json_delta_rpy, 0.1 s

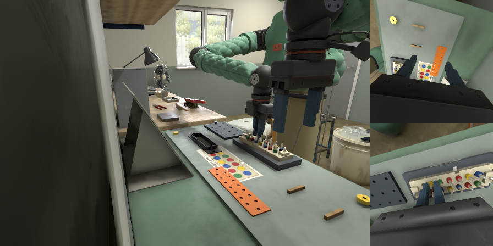R 699 272 927, 0 0 -100, 20 98 -1, 13. L 920 514 1072, 0 0 -100, 98 -20 0, 72. Base. Camera 1299 706 1193, -50 -81 -30, -84 54 -3

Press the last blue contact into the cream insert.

{"right": {"position": {"x": -0.3, "y": -3.1, "z": 9.3}, "rotation": {"roll": 0.5, "pitch": -0.3, "yaw": 0.0}, "grip": 0.16}}
